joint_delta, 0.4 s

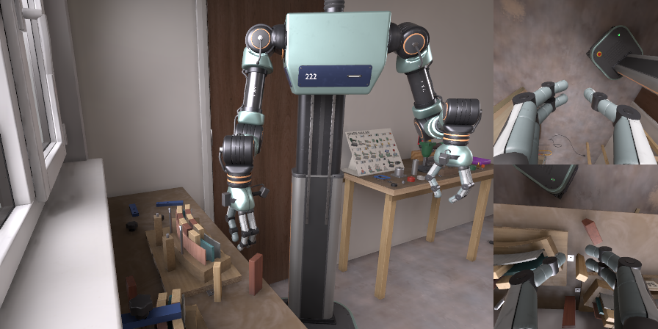R joints 7 7 93 7 -99 -36, 457 -278 940, 1 0 -100, 81 59 1, 29, tips 0 -24 146, 12 22 146, -12 22 146. L joints -19 27 131 27 -108 59, 305 298 1018, 0 0 -100, -75 -66 1, 23, tips 0 21 145, 12 -19 146, -12 -19 146. Torso joints 911. Base. Camera 1169 -206 1320, -97 -7 -25, -7 100 -1

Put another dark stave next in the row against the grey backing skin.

R539436441435514253500t500500500i500500500m500500500 L499500501500500500501t500501500i500500500m500500500 B500500500
